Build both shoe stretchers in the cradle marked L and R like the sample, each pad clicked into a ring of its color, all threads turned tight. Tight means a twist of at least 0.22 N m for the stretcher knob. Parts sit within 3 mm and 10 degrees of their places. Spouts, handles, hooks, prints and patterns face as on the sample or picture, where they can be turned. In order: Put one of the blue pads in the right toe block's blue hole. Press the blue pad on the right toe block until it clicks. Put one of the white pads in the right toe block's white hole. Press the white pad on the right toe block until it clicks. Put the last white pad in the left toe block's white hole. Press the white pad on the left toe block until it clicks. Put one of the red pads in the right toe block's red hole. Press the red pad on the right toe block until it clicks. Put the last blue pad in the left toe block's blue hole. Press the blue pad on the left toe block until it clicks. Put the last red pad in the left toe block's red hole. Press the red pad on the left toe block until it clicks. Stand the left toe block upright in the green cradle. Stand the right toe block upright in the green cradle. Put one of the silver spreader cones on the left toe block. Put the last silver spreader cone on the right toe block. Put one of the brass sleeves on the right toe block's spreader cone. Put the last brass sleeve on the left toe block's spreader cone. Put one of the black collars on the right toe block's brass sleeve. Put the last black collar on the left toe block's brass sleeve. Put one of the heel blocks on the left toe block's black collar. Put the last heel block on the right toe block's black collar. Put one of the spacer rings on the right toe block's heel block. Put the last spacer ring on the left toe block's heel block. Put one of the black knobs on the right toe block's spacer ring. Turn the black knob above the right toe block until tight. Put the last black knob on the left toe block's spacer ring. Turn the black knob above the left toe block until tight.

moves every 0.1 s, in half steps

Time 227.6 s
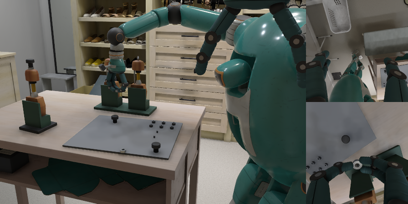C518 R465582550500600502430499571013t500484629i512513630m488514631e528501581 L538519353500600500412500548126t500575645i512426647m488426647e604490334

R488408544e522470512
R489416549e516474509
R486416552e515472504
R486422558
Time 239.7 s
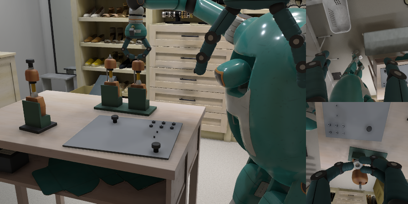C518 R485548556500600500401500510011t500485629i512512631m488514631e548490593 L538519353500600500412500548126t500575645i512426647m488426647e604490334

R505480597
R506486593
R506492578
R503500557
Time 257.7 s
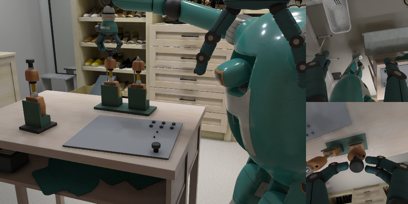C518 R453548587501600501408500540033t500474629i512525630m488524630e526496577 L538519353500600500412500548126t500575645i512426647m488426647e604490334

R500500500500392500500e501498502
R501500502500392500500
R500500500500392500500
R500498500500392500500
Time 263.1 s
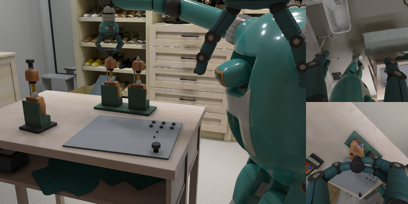C518 R453548588501600501595498533020t500480629i512516630m488518631e526494577 L538519353500600500412500548126t500575645i512426647m488426647e604490334

R498500499500522500500
hold
R500502500
Re504492499
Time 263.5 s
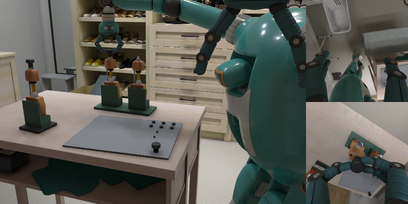C518 R453548588501600501597498523020t500480629i512516630m488518631e526494577 L538519353500600500412500548126t500575645i512426647m488426647e604490334

hold
hold
hold
R500500500500498500500t500507497i500496498m500493497
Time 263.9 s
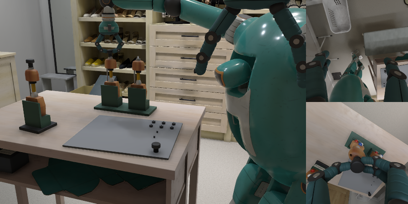C518 R453548588501600501597499523020t500480629i512516630m488518631e526493576 L538519353500600500412500548126t500575645i512426647m488426647e604490334

R500500500500496500500t500502499i500498499m500497499
Rt500499500i500501500m500501500
R500502500500492500500t500498500i500502500m500502500
R500502500500456500500t500497500i500503500m500503500
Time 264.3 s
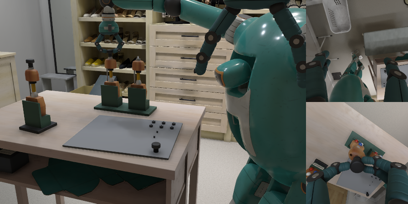C518 R453548588501600501595498532024t500478629i512518630m488520631e526493576 L538519353500600500412500548126t500575645i512426647m488426647e604490334

R499502502500418500500t500496500i500504500m500504500
R499500502500400500500t500495501i500507500m500505500
R500498500500394500500t500497500i500505500m500503500
R500500500500392500500t500499500e502500501
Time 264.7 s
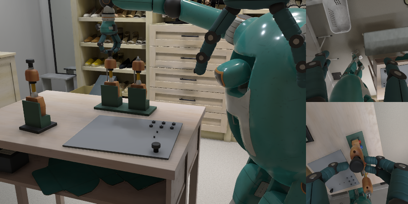C518 R453548588501600501547498588033t500473629i512524630m488524631e526495577 L538519353500600500412500548126t500575645i512426647m488426647e604490334

R500502500500392500500t500501500
R500500500500392500500
R500498500500392500500
R500500500500392500500e502498499
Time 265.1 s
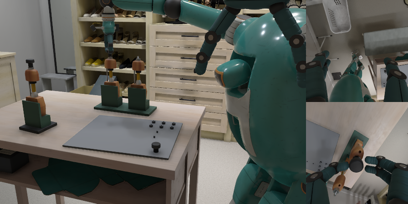C518 R453548588501600501477499597033t500474630i512524630m488524631e526496577 L538519353500600500412500548126t500575645i512426647m488426647e604491334

R500500500499392502500
R499500498499392502500
R500502500502392501500
R500500500502392499500
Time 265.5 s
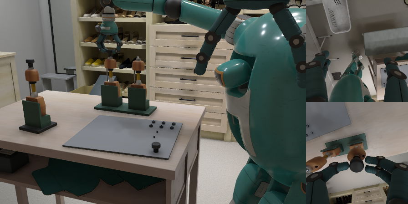C518 R453548588501600502408500540033t500474630i512524630m488524631e527496578 L538519353500600500412500548126t500575645i512426647m488426647e604490334

R500500500501392498500
R500500500500392500500e498498499
R500500500500392500500
R500500500500392500500
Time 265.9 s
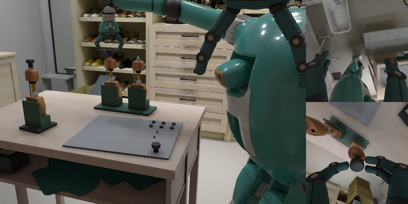C518 R453548588501600501408501460033t500474630i512524630m488524631e526496578 L538519353500600500412500548126t500575645i512426647m488426647e604490334

R500502500500392500500
R500500500500394500500
R500500500502394501500e500496500
R500500500502392501500
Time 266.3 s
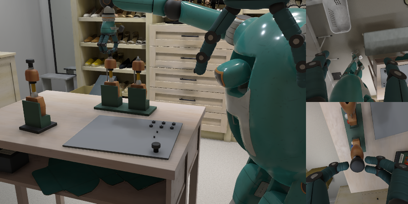C518 R453548588501600502466502406033t500474630i512524630m488524631e526497578 L538519353500600500412500548126t500575645i512426647m488426647e604490334

R500498500500392500500
R500502500501392498500
R498500499500392500500
R500500500500392500500e500498500
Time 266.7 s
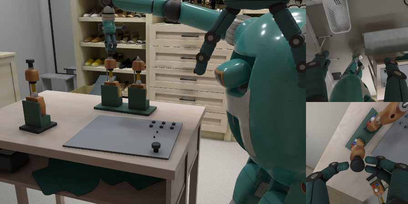C518 R453548588501600501546500411033t500474630i512524630m488524631e526498578 L538519353500600500412500548126t500575645i512426647m488426647e604490334

R502500501502392501500
R500500500502392501500
R500500500500400500500
R500502500500438500500
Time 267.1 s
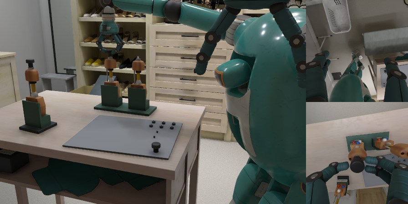C518 R453548588501600501594500467033t500474630i512524630m488524631e526499578 L538519353500600500412500548126t500575645i512426647m488426647e604490334

R500500500
hold
R500498500500500500500
R500500500
Rt500504500i500496501m500495500
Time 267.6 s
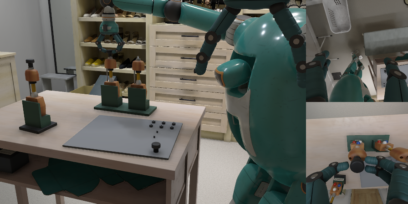C518 R453548588501600501596500470033t500474630i512524630m488524631e526499579 L538519353500600500412500548126t500575645i512426647m488426647e604490334

R500500500500502500500t500505500
R500500500500504500500i500495500m500495500
R500500500500504500500t500503500i500495500m500495500
R500500500500508500500t500500499i500498499m500498499
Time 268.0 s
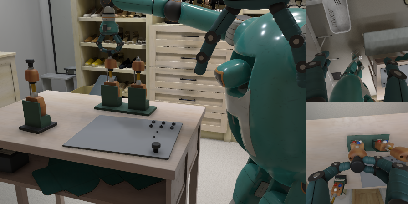C518 R453548588501600501595500468024t500479630i512519631m488520631e526499579 L538519353500600500412500548126t500575645i512426647m488426647e604490334

R500500500500544500500t500505497i500496498m500495497e501494498
R500500500500582500500t500510494i500493496m500491495
R501500498500600500500t500511494i500492496m500491495
R501500498498606499500t500512494i500490496m500489495
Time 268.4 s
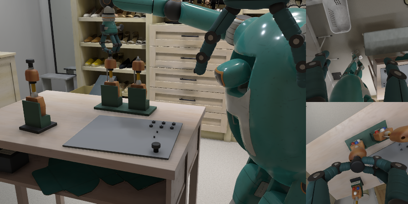C518 R453548588501600502567501426020t500480628i512517629m488518630e526498578 L538519353500600500412500548126t500575645i512426647m488426647e604490334

R500500500498608499500m500489496e501492496
R500500500500608500500
R500500500500608500500
R500500500500608500500
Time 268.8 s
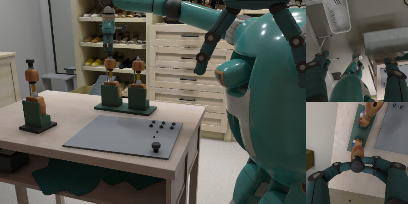C518 R453548588501600501491501400020t500480629i512517630m488517630e526497578 L538519353500600500412500548126t500575645i512426647m488426647e604490334

R500500500500608500500
R500500500500608500500
R500500500500608500500e501494498
R500500500500608500500t500510495i500492497m500490496
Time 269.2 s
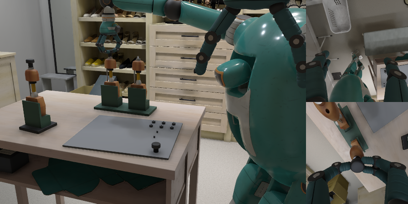C518 R453548588501600502428502431020t500480629i512517630m488517630e526497578 L538519353500600500412500548126t500575645i512426647m488426647e604490334

R500500500500608500500
R500500500499608502500m500491496
R500500500499608502500e502492501
R500500500498608499500i500493497
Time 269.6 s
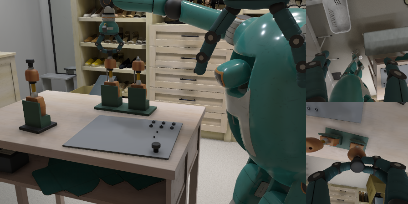C518 R453548588501600502401500516020t500480629i512517630m488518630e527496578 L538519353500600500412500548126t500575645i512426647m488426647e604490334

R500500500498608499500
R500502500500608500500t500509496
R500500500500608500500e501494498
R500500500500608500500m500492496
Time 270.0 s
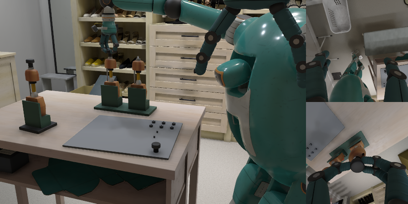C518 R453548588501600501445500583020t500480629i512517630m488518631e526496577 L538519353500600500412500548126t500575645i512426647m488426647e604490334

R499502502500608500500
R500502500500608500500
R500500500500606500500e502492499
R500500500500608500500
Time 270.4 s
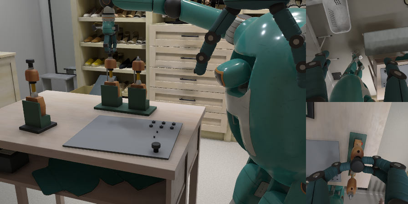C518 R453548588501600501523498597020t500480629i512517630m488518630e526495577 L538519353500600500412500548126t500575645i512426647m488426647e604490334

R500500500500608500500
R499500502500608500500
R499502502499608502500
R500502500499600502500e502492501
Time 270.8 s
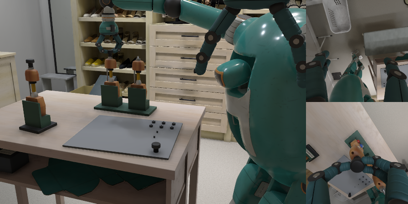C518 R453548588501600502587499550020t500480629i512517630m488518630e526495577 L538519353500600500412500548126t500575645i512426647m488426647e604491334

R500500500500562500500
R500500500500522500500
hold
hold
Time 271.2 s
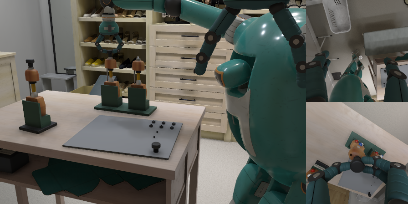C518 R453548588501600502597499524020t500480629i512517630m488518630e527493577 L538519353500600500412500548126t500575645i512426647m488426647e604490334

R500500500500498500500t500507497i500495498m500494498
R500500500500496500500t500502499i500498499m500498499
Rt500499500i500501500m500501500
R500502500500492500500t500498500i500502500m500502500
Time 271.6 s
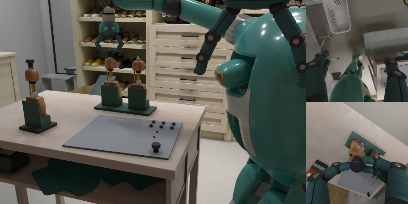C518 R453548588501600502597499525021t500479629i512517630m488518631e527493577 L538519353500600500412500548126t500575645i512426647m488426647e604490334

R500502500500456500500t500497500i500503500m500503500
R500502500500418500500t500496500i500504500m500504500
R500500500501398498500t500495501i500506500m500505500
R500498500500394500500t500498500i500504500e498502499
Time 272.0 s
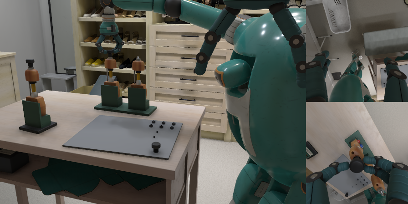C518 R453548588501600501571498571030t500475629i512522631m488522631e526495577 L538519353500600500412500548126t500575645i512426647m488426647e604490334

R500500500500392500500
R500500500500392500500
R500502500500392500500e500500500
R500500500500392500500
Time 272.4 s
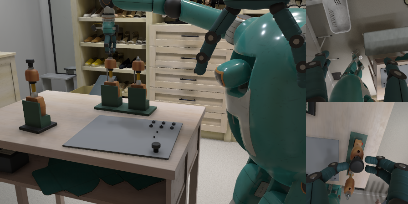C518 R453549588501600501497499600033t500474629i512524631m488525631e526495577 L538519353500600500412500548126t500575645i512426647m488426647e604490334

R500498500502392501500
R500500500502392501500
R500500500500392500500
R500500500500392500500e498498499
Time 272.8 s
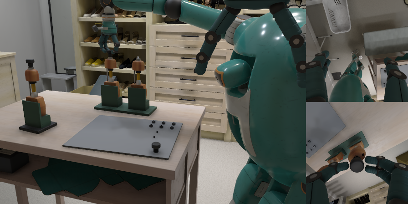C518 R453548588501600502431499573033t500474629i512524631m488525631e526496578 L538519353500600500412500548126t500575645i512426647m488426647e604490334

R500500500500392500500
R500500500500392500500
R500502500500392500500
R498500499500392500500
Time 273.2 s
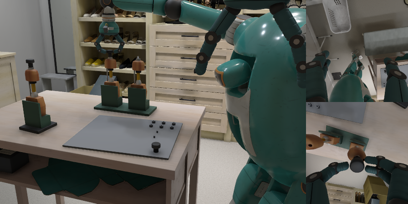C518 R453548588501600501401501489033t500474629i512524631m488525631e527497578 L538519353500600500412500548126t500575645i512426647m488426647e604490334

R500500500502392501500e498496499
R500500500502392501500
R500498500500392500500
R500502500501394498500
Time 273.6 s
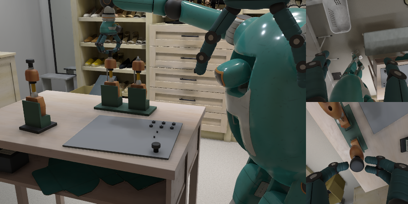C518 R453548588500600501440501420033t500474629i512524631m488525631e526497578 L539519353500600500412500548126t500575645i512426647m488426647e604490334

R500502500501392498500
R500500500500392500500
R500498500500392500500e502498501
R502500501502392501500
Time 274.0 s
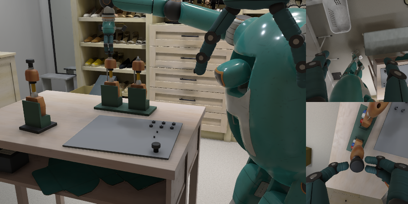C518 R453548588501600501518501402033t500474629i512524631m488525631e526498578 L538519353500600500412500548126t500575645i512426647m488426647e604490334

R500500500500392500500
R500498500500392500500
R500500500500392500500e501498498
R500500500500400500500
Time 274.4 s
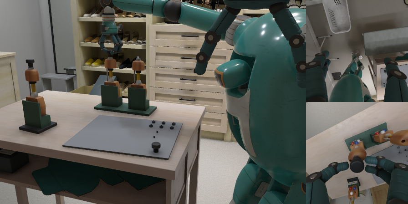C518 R453548588501600501584500446033t500474629i512524631m488525631e526499578 L538519353500600500412500548126t500575645i512426647m488426647e604491334

R498500499500438500500
R500504500500478500500
hold
hold
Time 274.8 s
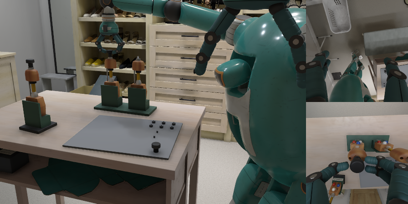C518 R453548588501600501596499472033t500474629i512524631m488525631e526499578 L538519353500600500412500548126t500575645i512426647m488426647e604490334

R500500500500504500500t500506500i500496500m500496500
Rt500507500i500495500m500495500
R500500500i500495500m500495500
R500500500500510500500i500495500m500495500
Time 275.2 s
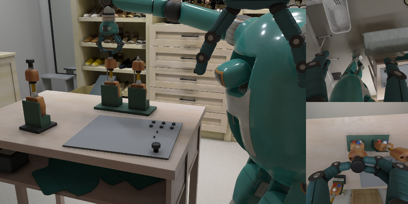C518 R453548588501600501595499470024t500480630i512520631m488521631e526499578 L538519353500600500412500548126t500575645i512426647m488426647e604490334

R500500500500546500500t500499499i500499499m500498499
R500500500500582500500t500504497i500496498m500495497
R500500500500600500500t500509494i500493496m500491495e501494498
R500500500500606500500t500511494i500492496
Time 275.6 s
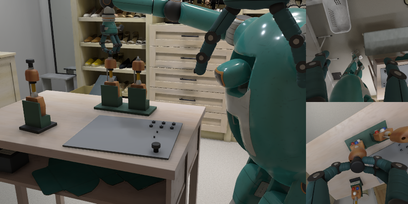C518 R453549588501600501567500426022t500480628i512518630m488519630e526498578 L538519353500600500412500548126t500575645i512426647m488426647e604490334

R500498500500608500500t500512494i500491496m500490496
R500500500500608500500
R500498500500608500500t500511495i500490496m500490496e502494499
R500498500500608500500
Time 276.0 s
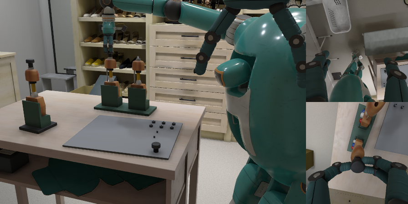C518 R453549588501600502492502400020t500481628i512518630m488519630e526498578 L538519353500600500412500548126t500575645i512426647m488426647e604490334

R500498500500610500500
R500500500500610500500
R500500500499608502500e501496502
R501500498499608502500
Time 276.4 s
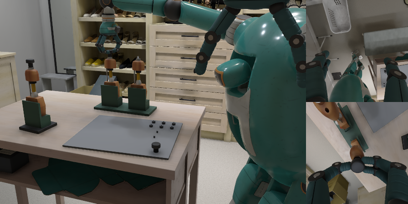C518 R453549588501600502421502439020t500481629i512517630m488518630e526497578 L538519353500600500412500548126t500575645i512426647m488426647e604490334

R500500500498608499500
R500500500498608499500e499494496
R500500500500608500500
R500500500500608500500
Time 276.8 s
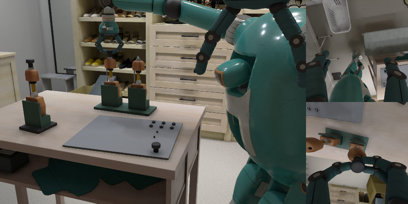C518 R453549588501600501401501516020t500481629i512517630m488518630e526496578 L538519353500600500412500548126t500575645i512426647m488426647e604490334

R500500500500608500500
R500500500500608500500e502492499
R500500500500608500500
R502500501500608500500
